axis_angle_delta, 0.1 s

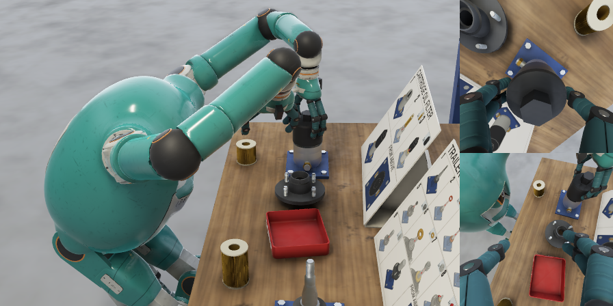R 387 -91 250, -26 49 -83, 88 48 0, 85, tips 0 -52 145, 12 50 147, -12 50 147. L 437 187 128, 0 0 -100, -67 74 0, 81, tips 0 51 145, 12 -47 146, -12 -47 146. Base. Camera 684 -1380 870, -26 85 -46, 96 27 -5

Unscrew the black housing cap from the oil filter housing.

right position: 0.0 0.0 0.0; gripper: 8.5; thumb: 0.0 0.0 0.0; index: 0.0 0.0 0.0; middle: 0.0 0.0 0.0
left position: 0.0 0.1 0.0; rotation: 0.00 0.00 1.00 4.3; gripper: 6.1; thumb: 0.0 -2.9 -0.3; index: 0.0 2.2 -0.2; middle: 0.0 2.2 -0.2
